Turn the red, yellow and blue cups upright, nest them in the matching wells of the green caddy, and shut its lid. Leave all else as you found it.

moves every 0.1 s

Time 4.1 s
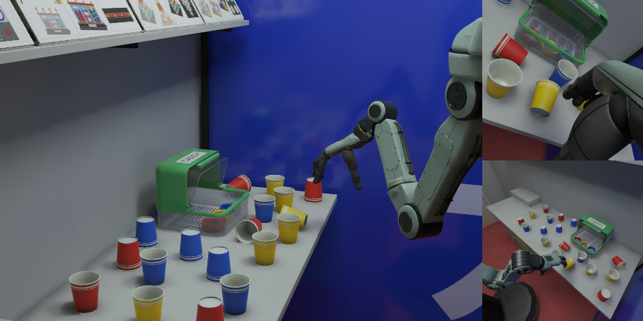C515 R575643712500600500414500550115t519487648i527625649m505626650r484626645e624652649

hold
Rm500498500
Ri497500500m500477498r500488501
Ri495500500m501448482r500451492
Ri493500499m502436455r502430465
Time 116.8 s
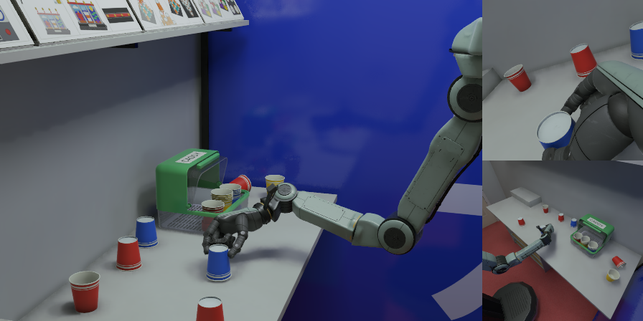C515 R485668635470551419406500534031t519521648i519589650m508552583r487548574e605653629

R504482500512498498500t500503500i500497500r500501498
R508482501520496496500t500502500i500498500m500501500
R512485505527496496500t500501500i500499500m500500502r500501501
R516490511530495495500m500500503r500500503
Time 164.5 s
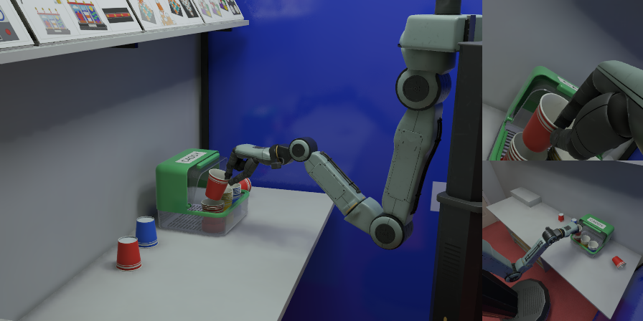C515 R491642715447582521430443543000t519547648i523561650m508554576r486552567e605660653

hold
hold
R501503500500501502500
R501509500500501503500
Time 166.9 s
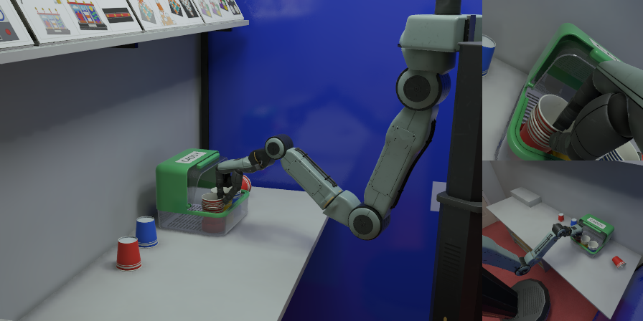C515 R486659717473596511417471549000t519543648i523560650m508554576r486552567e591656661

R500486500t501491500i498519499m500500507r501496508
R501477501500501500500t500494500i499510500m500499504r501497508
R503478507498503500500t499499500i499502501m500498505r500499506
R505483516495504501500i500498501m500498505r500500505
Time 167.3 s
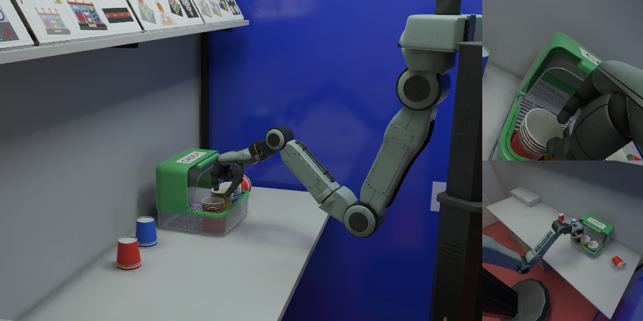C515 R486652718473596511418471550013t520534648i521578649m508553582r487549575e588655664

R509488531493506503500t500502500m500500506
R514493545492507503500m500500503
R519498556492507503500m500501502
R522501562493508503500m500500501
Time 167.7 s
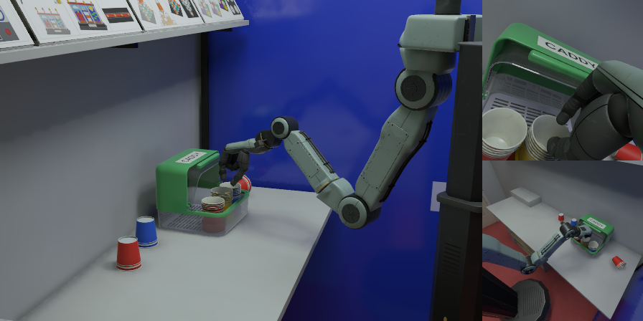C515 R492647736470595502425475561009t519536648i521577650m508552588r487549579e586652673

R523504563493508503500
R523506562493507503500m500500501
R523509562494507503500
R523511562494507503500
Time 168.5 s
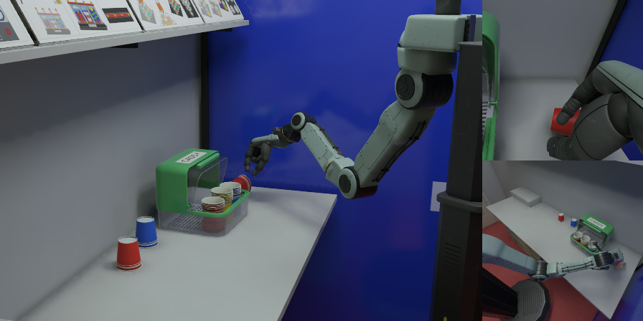C515 R511656790461591489441484579009t519536648i521577650m508552590r487549579e590639702

R513517548495507502500
R510517543496506502500
R508517538497505502500
R505518532497505502500
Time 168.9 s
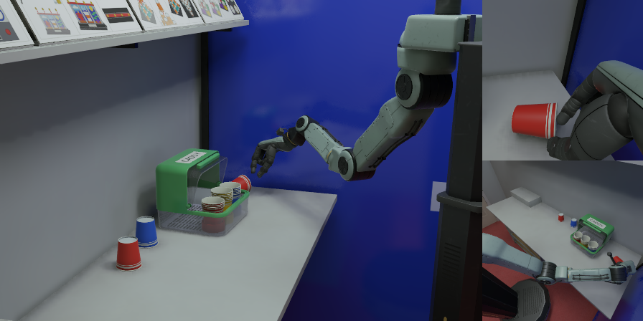C515 R516663807457589485448489584009t519536648i521577650m508552590r487549579e590628715

R501519528496506502500
R497518519497505501500
R493515507498504501500
R492511500
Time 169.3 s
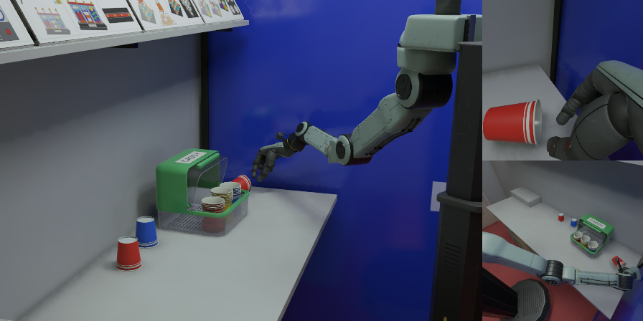C515 R517670818454587482454493588009t519536648i521577650m508552590r487549579e589620722

R495505498500501500500
hold
hold
hold
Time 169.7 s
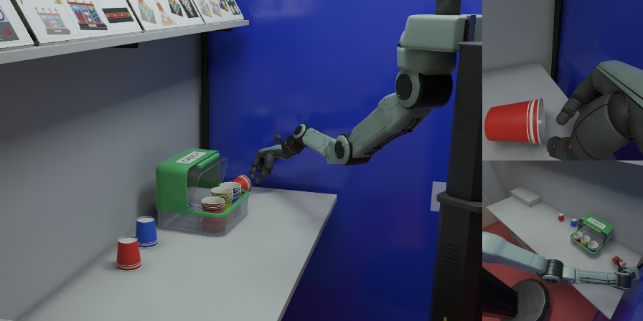C515 R515672818453586482455494589009t519536648i521577650m508552590r487549579e589620722

R493505493t500502500i500496500
R487510487501501500500t500504500i500495500
R486512486i500494500
R489509489t500504500i501494500
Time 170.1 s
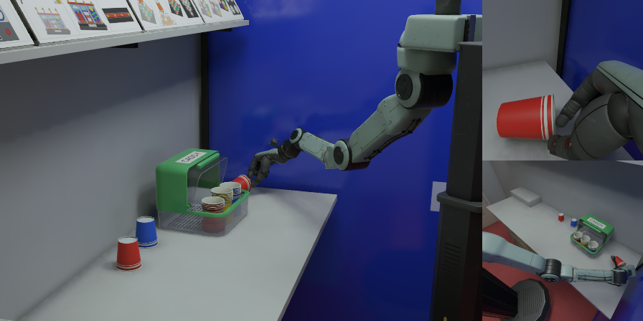C515 R511676813453587484456493590004t520539648i521572650m508552590r487549579e587623718

R493505493t500503500i501494500
R497503496t500503500i501494500
Rt500503500i501494500
Rt500504500
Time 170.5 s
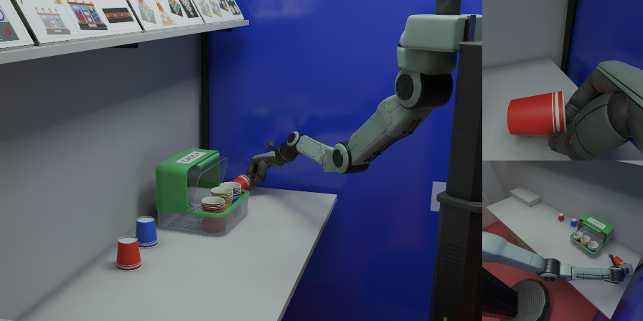C515 R509677811453587484456493590000t520543648i522565651m508552590r487549579e586625717

hold
R500500500t500504500
Rt499500500i500497499
R500498500t500503499i501493498m500500499r500500499
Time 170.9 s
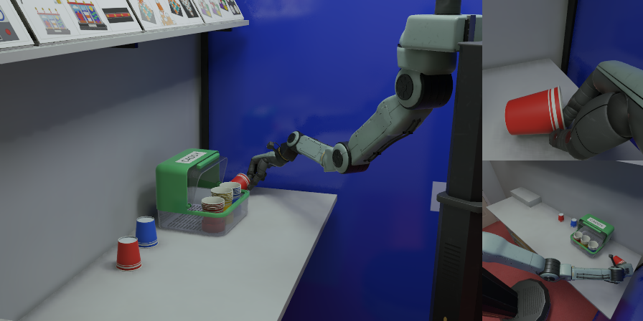C515 R509677811453587484456493590000t520546649i523563651m508552590r487549579e586625717

R500491499501500499500t501507498i502490497m500499496r500500496
R501484498502499499500t501510497i501490497
R502479492505498499500m500500496r500500496
R504477487508498498500t501512496i501490496m500500496r500500497
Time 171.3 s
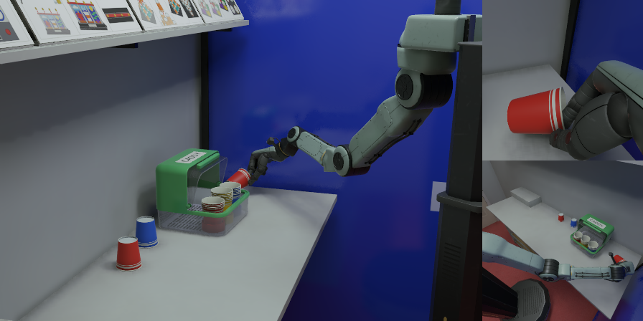C515 R509671810454588487455490589000t519546649i523560650m508552586r487549575e587628714

R505477483510498498500m500500496r500500497
R505477479510497498500m500500496r500501497
R505478474510497498500
R506477472511497498500t502510497m500500496r500501497
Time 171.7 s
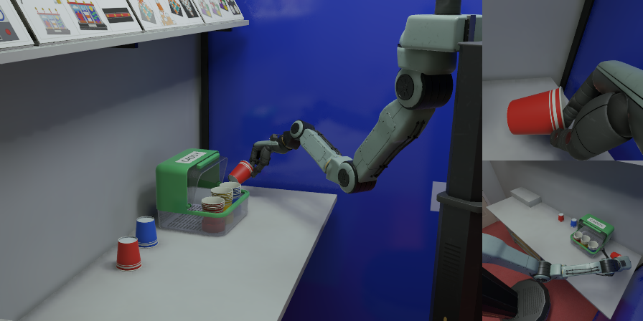C515 R512661802457590500452478585000t519547648i523561650m508552581r487550571e590638703

R505477469512497497500
R504476464513496497500m500501497r500501497
R503476459514496497500
R502476453515496496500
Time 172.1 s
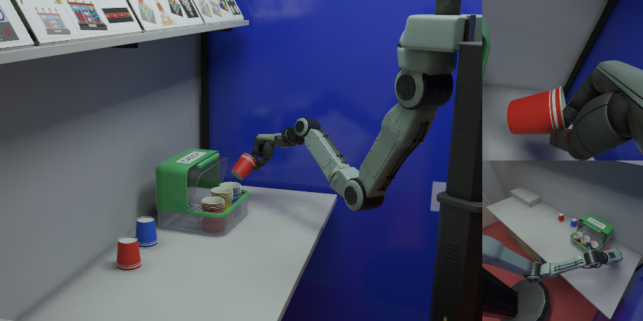C515 R514650787461591517447463576000t519546648i523560650m508553577r487551568e593648689

R500476448517495495500t502511497m500501499r500501499
R497476443519494495500
R494479438521494495500
R490482436522494495500
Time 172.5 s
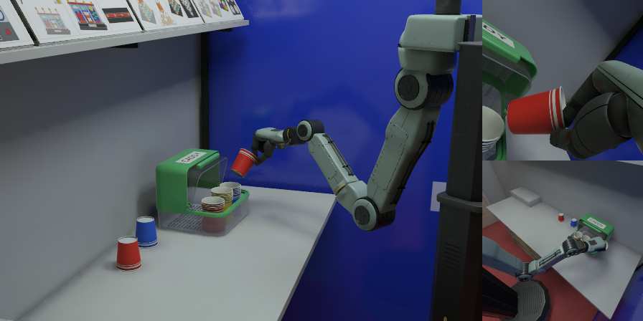C515 R513639763466585540438448559000t519547648i523561650m508554576r486552567e598656670

R487487436523494495500
R484492438523494495500
R482498441523494495500
R479502444523494495500
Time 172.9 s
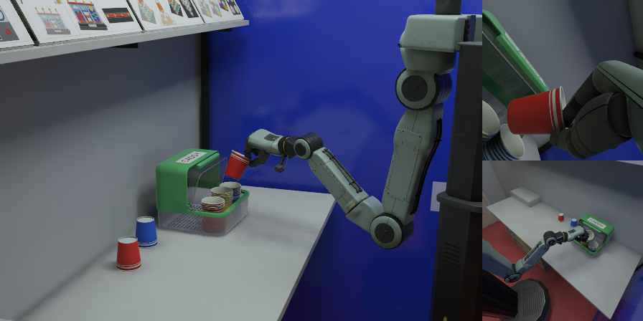C515 R507635738468569565430437533000t519547648i523561650m508554576r486552567e607660652

R477508451522494495500
R477512458521494495500
R478515467520495496500
R479517476517495497500
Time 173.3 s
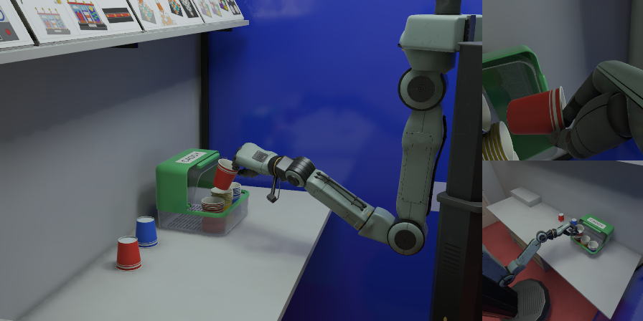C515 R498637721468550580424436510000t519547648i523561650m508554576r486552567e615661646

R481516485512496497500
R485512493508497498500
R491507498
hold
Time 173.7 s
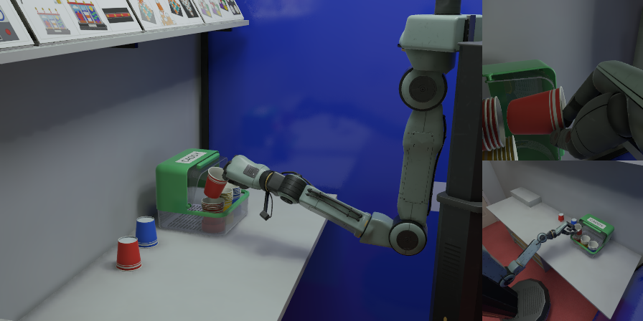C515 R490643716466537586421438495000t519547648i523561650m508554576r486552567e615661646

R500500500500499500500
hold
hold
R501498503495501500500
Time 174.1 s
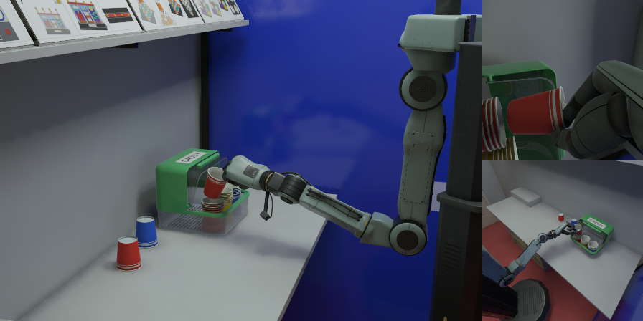C515 R490643716465537586421438495000t519547648i523561650m508554576r486552567e615661646

R502498504490501500500
R502504504490501500500
R501511503493501499500i502490497
R499514502495501497500
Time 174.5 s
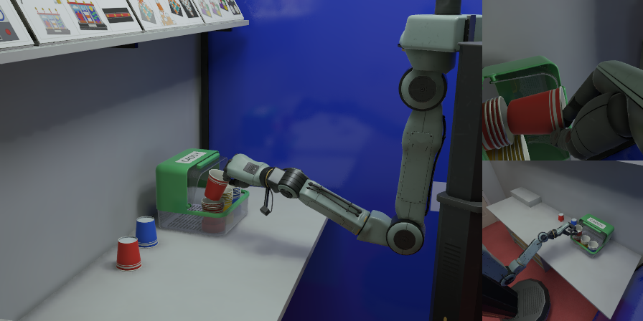C515 R491644717466547581421438503000t519547648i523561650m508554576r486552567e613661646

R496516502496500493500
R493515503495500487500
R489511504494500483500
R488511504494500482500
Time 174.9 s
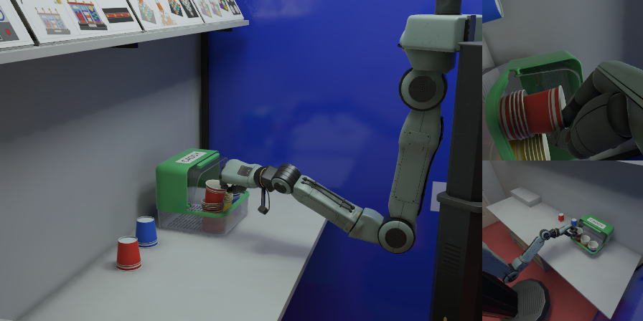C515 R488652719476559577412454508000t519547648i523561650m508554576r486552567e606660649

R490512503494500485500
R495512501496500491500
R499511500
R501507500
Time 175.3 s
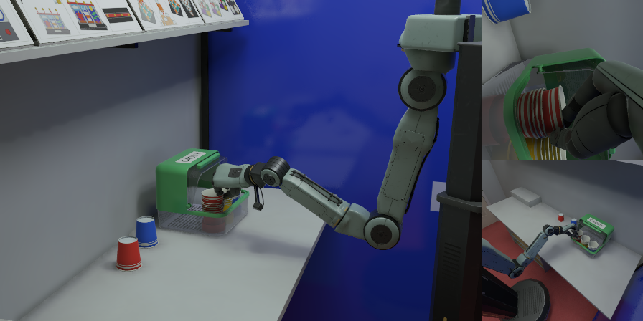C515 R486657719486566574406468511000t519547648i523561650m508554576r486552567e599659651

Rt503511496
R500500500
hold
Rt502508498i501492498
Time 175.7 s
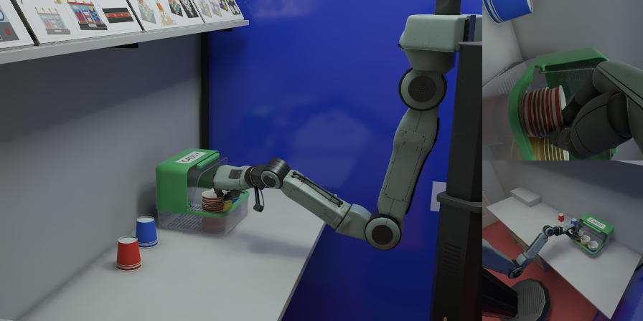C515 R486658719485566574406467511000t520547648i523561650m508554576r486552567e600659651

R500500500t501503499i500497499
R500501500t500499500i500501500
hold
R500500500i500502501
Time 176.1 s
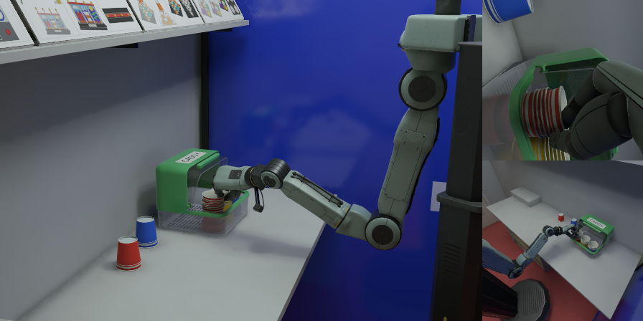C515 R486658719485566574406467511000t519544649i523560650m508554576r486552567e600659651

R499499500t501501500i500503501
R499498500t500499499i499505500
R499498500t500494499i498511499m500499504r500499503
R498496500t500489500i498513500m500499508r500499506
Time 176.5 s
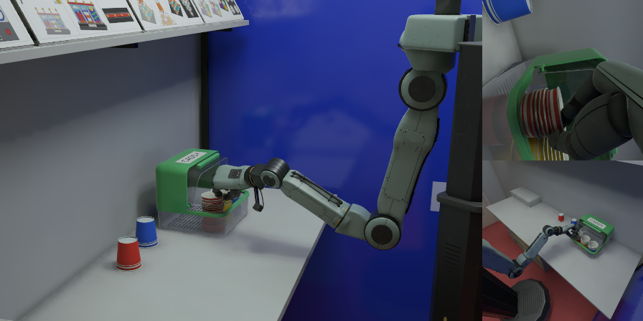C515 R486658719485566574406467511000t519543648i523565650m508553577r487551568e599659651

R498488498t500488500i498513500m500497506r500499506
R500481495499500500500t500488500i498511500m500500506r500499507
R503483493496499502500t500489500i498510500m500500506r500499506
R506489490491499506500t500489500i499511500m500502504r500498505
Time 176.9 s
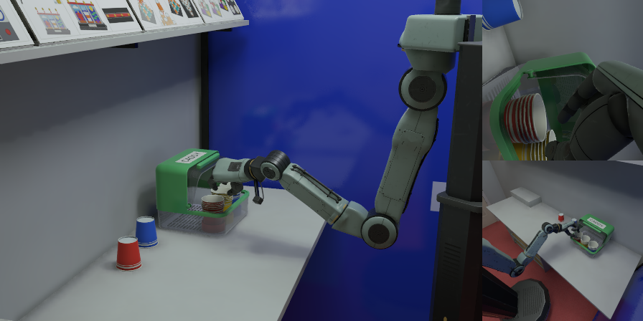C515 R486651717484568572406466511020t519528648i520581650m508552586r487550577e597659652

R509496484486499509500t500489501i499511500m500500503r500499503
R509500476481498511500t500489501i500511500
R502503467476498513500t500489500i500511500
R491504460472498514500t500489500i500511500m500500501
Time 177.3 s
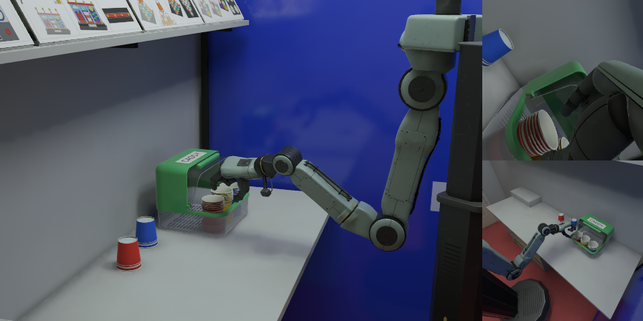C515 R488651706470581550413455520040t519515649i520595650m508552589r487548580e603660650

R478505457470499514500t500490500i500510500
R468506458469500513500t500494500
R460507461469501511500t500498500
R455506464469501510500t500501500
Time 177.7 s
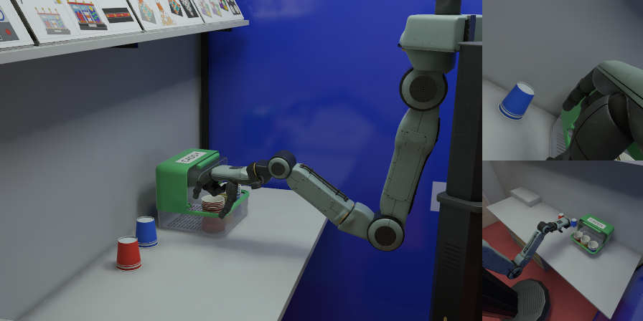C515 R474654686453587511422453542054t519506649i520605650m508552590r487549580e600659650

R451507467469501509500
R450508470469502509500
R449509472469503508500
R450510474470504506500
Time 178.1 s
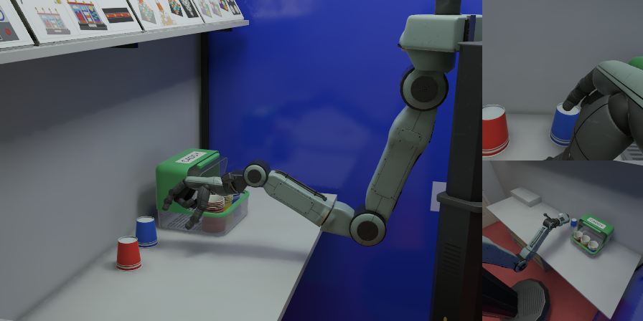C515 R452657671442577474429468563053t519507649i520605650m508552590r487549580e587656652

R456511478472504505500
R463512480474503504500
R471513484478503503500
R478512487483503502500
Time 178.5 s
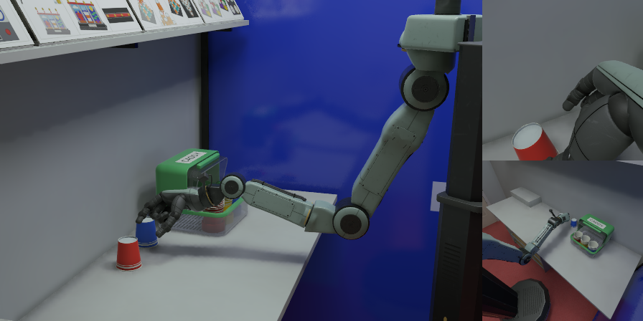C515 R434662661436558450434492575053t519507649i520605650m508552590r487549580e576652653

R484511489488503502500
R489508492493502501500
R495505496497501500500
hold
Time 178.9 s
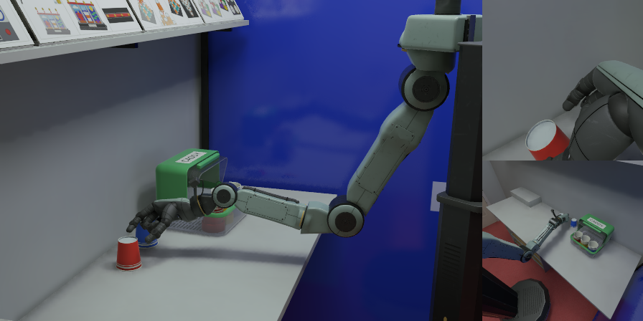C515 R429665657434550444436500577053t519507649i520605650m508552590r487549580e573650653

hold
hold
hold
R494505495t500502500i500497500
R488509491t500506500i500493500
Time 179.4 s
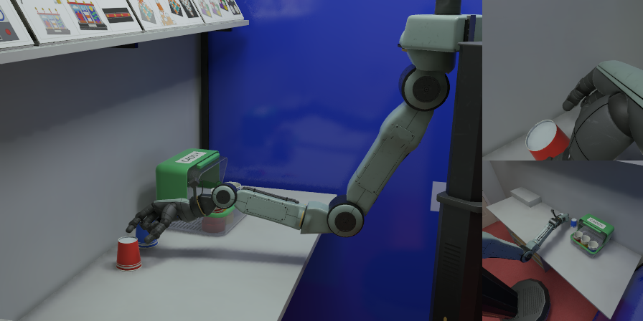C515 R428666656434550445436500577052t519507649i520604650m508552590r487549580e572650652

R487510489t500509500i500490500
R488509490t500510500i500490500
R491507493500500501500t500509500i500495500
R495505495t500503500i500496500
